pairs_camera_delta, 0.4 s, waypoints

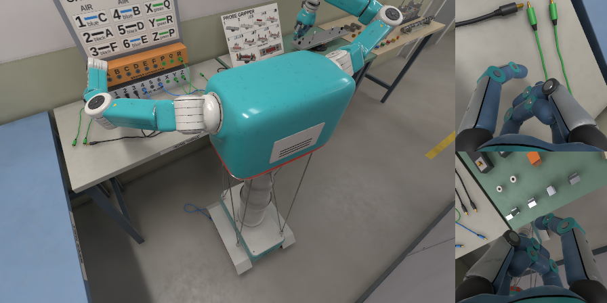R 341 -558 1065, -16 50 85, 71 66 -25, 0, tips 0 18 96, 15 0 123, 0 -16 67, -15 0 123. L -603 -165 983, -36 81 46, -61 16 -77, 0, tips 0 -18 96, 15 0 123, 0 16 68, -15 0 123. Base. Camera 1597, 1 -62 -78

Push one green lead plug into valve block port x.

R: position x=+0 y=+0 z=+0 thumb thumb_x=+0 thumb_y=+6 thumb_z=-11 index index_x=+0 index_y=+0 index_z=+0 middle middle_x=+0 middle_y=+0 middle_z=+8 ring ring_x=+0 ring_y=+0 ring_z=+0 | L: position x=-30 y=+40 z=-8 rotation rx=-0.1 ry=-14.4 rz=-17.7 thumb thumb_x=+0 thumb_y=-6 thumb_z=-11 index index_x=+0 index_y=+0 index_z=+0 middle middle_x=+0 middle_y=+0 middle_z=+8 ring ring_x=+0 ring_y=+0 ring_z=+0
